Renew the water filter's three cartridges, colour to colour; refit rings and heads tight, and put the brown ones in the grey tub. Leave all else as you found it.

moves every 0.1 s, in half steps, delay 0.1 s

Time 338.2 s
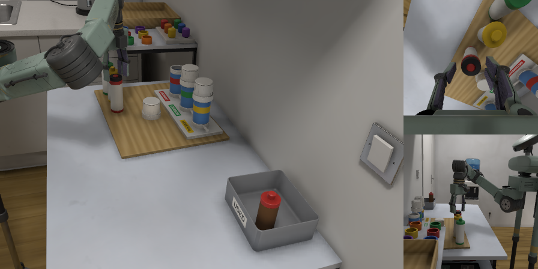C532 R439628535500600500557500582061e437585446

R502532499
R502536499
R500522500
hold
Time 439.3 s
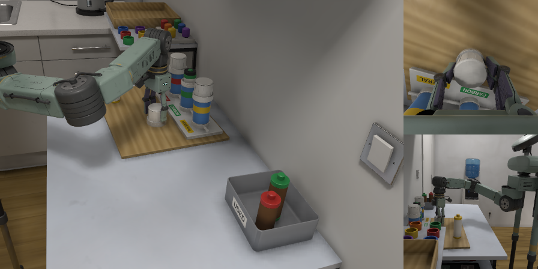C532 R476654519500600500432500574057e441603436

hold
hold
R501486502
R499464503
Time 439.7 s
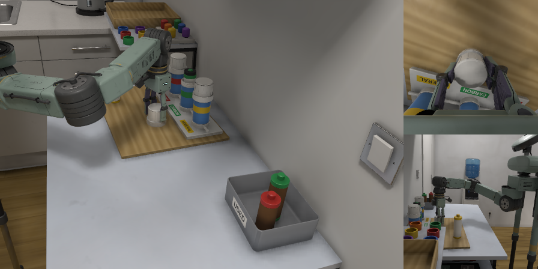C532 R476651519500600500432500574056e441603437

R502438504
R504414505500502500500
R509398507
R516398506498502501500
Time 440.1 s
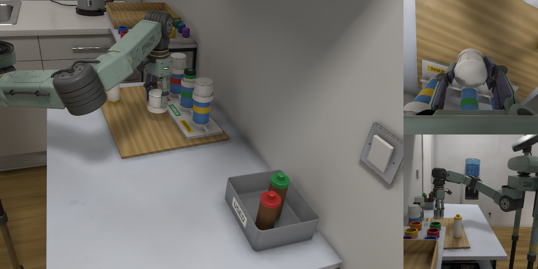C532 R477635520500600500433500574056e440595440

R525404513498502501500
R538408523500504500500
R550422535
R560434548
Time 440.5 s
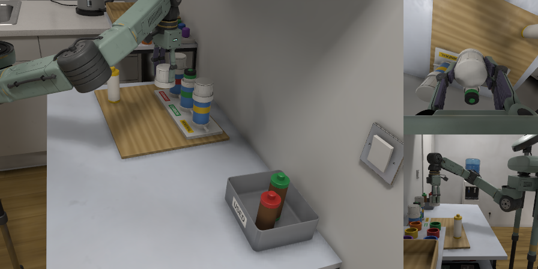C532 R485615525499600500435499576056e442585452

R566452559499502498500
R569472564
R561492561499502498500
R543510545
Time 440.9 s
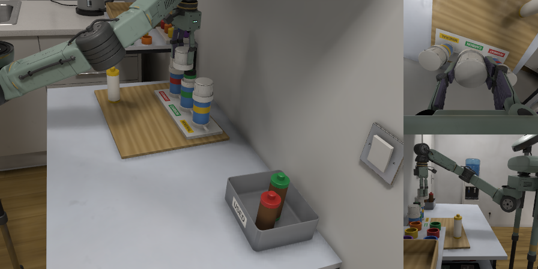C532 R498608538498600500436499576056e447582473

R526516526500502496500
R513514510
hold
hold
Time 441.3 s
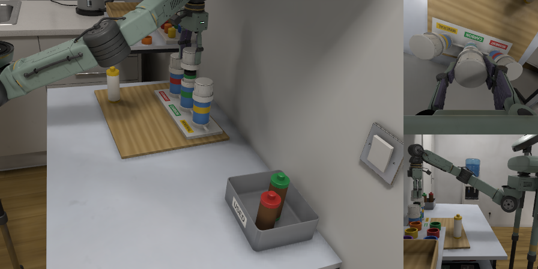C532 R502610541500600500436500577056e448583477

R500502500
hold
hold
hold
R497508499
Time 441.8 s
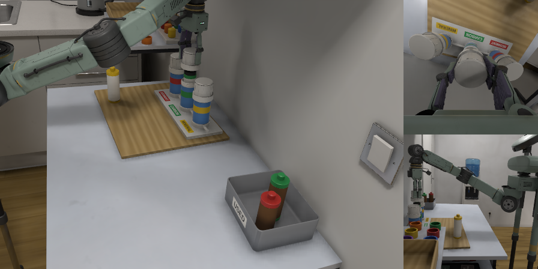C532 R502610541500600500436500577056e448583477

R497522499
R497546499
R499566498501500502500
R500552500
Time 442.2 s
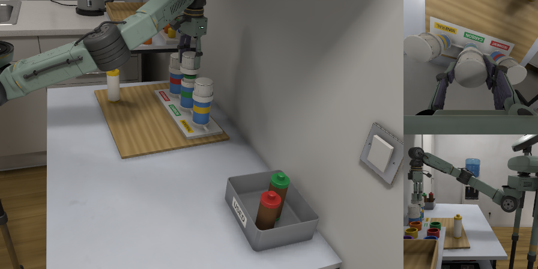C532 R501620541500600500436500577056e449588473

R500528500500508500500
R500510500500546500500
R497504499498584501500
R497506499498606501500e490480498
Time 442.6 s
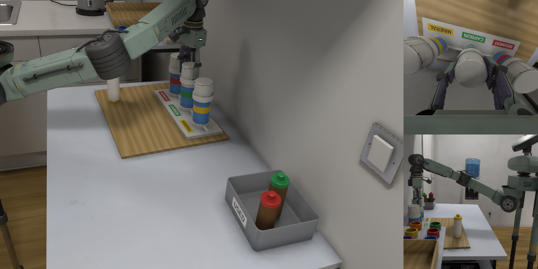C532 R502623541500600500464500593056e449588472

R498506501499608503500
R498506501499608503500
R498506501498610501500
R498506501498610501500
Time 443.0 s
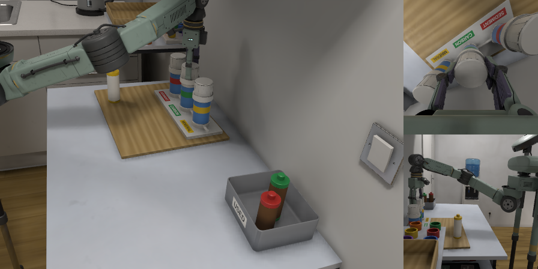C532 R501623541500600500543500590056e448584472

R498506501498610501500
R498506501501608502500
R498506501501610502500
R498506501499610503500e498498501
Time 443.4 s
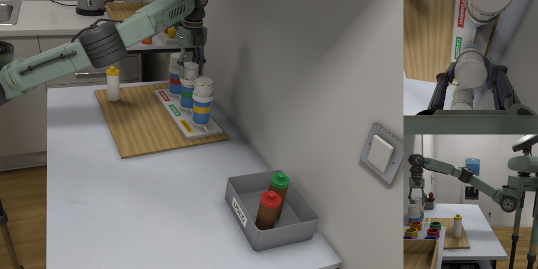C532 R501623541500600501592500540056e446581472

R498506501499610503500
R498506501499608503500e501500502
R498506501499608503500e505510502
R498506501499608503500
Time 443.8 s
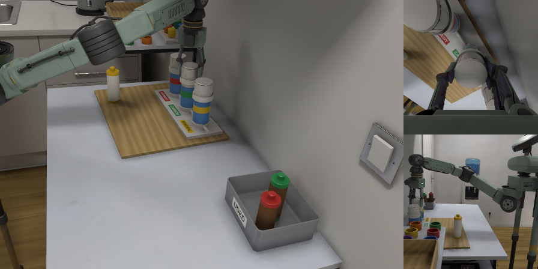C532 R502623541501600500587500452056e446581472

R500506500499610503500e499498503
R500506500501610502500e504506498
R500506500501610502500
R500504500501610502500e501500502
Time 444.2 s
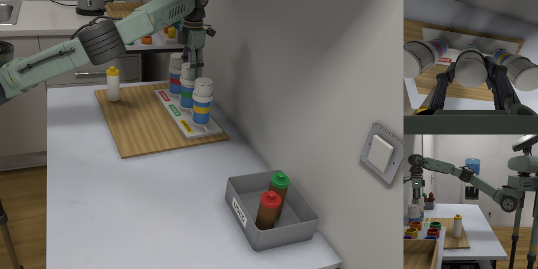C532 R502624541500600500524500403056e446581473

R500504500501608502500e504508498
R499504498501610502500
R499504498500610500500e501502497
R499504498500610500500e503506497
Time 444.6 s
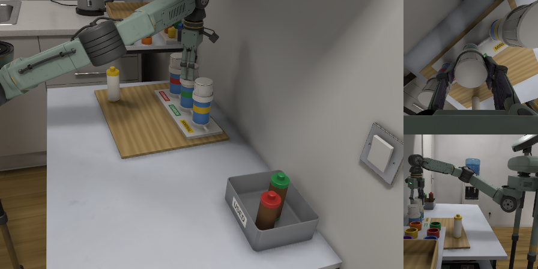C532 R502624541500600500455500411056e446581473

R499504498501608502500
R499504498500610500500e501500497
R497504499500610500500e503506497
R497504499500608500500
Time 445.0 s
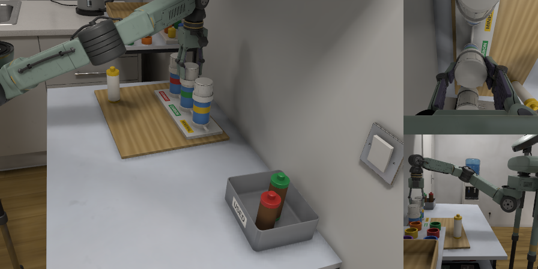C532 R502624541500600500404500472056e446581472

R497504499498602501500
R497504499498562501500
R497504499500524500500
hold
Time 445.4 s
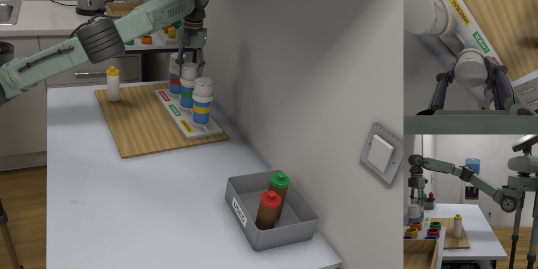C532 R502624541500600500404500530056e445579472

hold
R497504499498500501512
hold
R500502500
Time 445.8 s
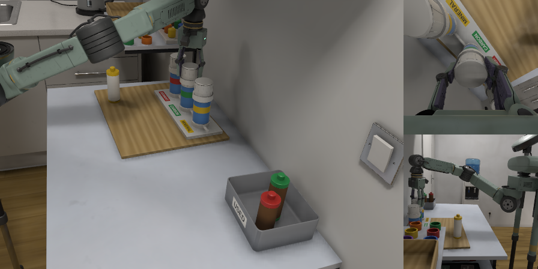C532 R501624541500600500405500530061e445580472

hold
R500500500500492500500
R501500502500454500500
R501498502500414500500
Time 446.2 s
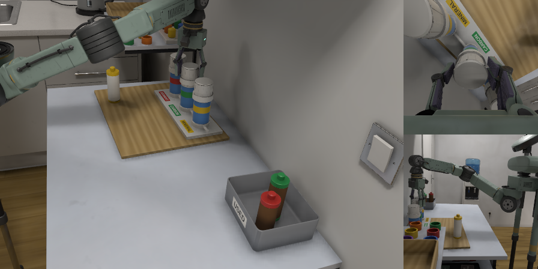C532 R501624541500600500403500524068e445580472

R501498502500396500500
R500500500500392500500
R500500500500394500500
R498500501500392500500
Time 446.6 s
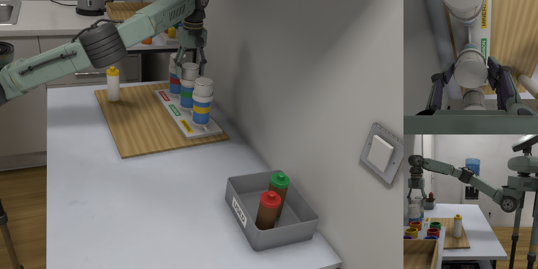C532 R502624541500600500414500450068e447584472

R500500500500392500500
R500500500500392500500
R500502500500392500500
R500500500500392500500
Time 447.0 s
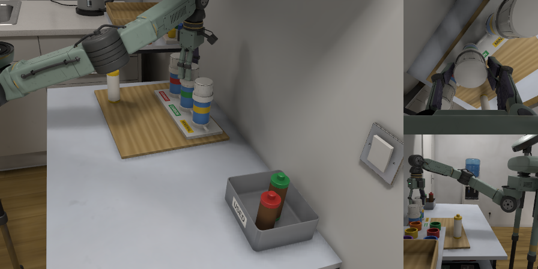C532 R501624541500600500487500401068e449587472

R500500500500392500500
R500500500500392500500
R500500500500394500500
R500500500500392500500
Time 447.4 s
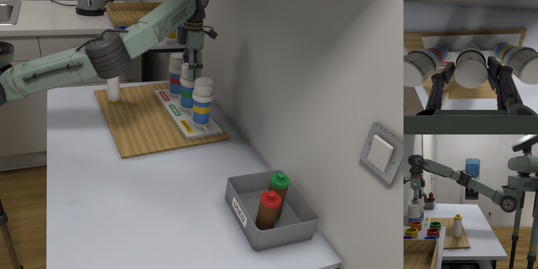C532 R501624541500600500563500422068e450590472

R500500500500392500500
R500500500500392500500
R500498500500394500500
R500500500500394500500e500500500
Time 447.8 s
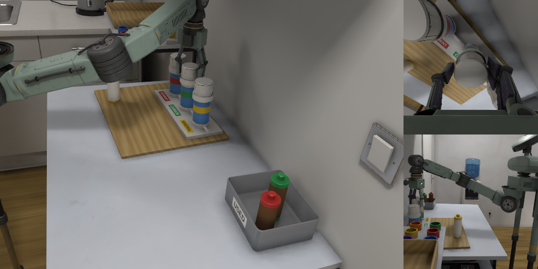C532 R501624541500600500599500483068e451592473

R500500500500392500500
R500500500500392500500e499498498
R500500500500392500500
R500500500500400500500
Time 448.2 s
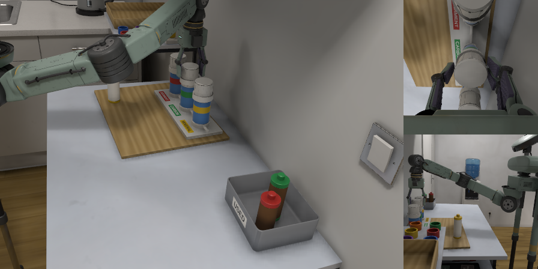C532 R502624541500600500580500560068e451592473

R500500500500438500500
R500500500500476500500
hold
hold
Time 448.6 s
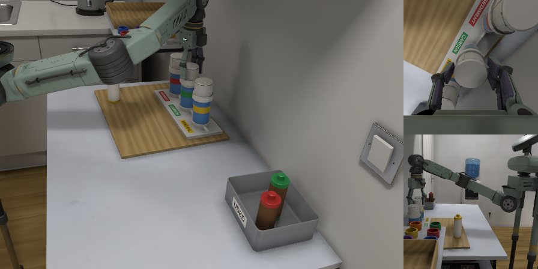C532 R501624541500600500552500585068e451593473

R500500500500502500480
hold
R500500500500500500500
hold
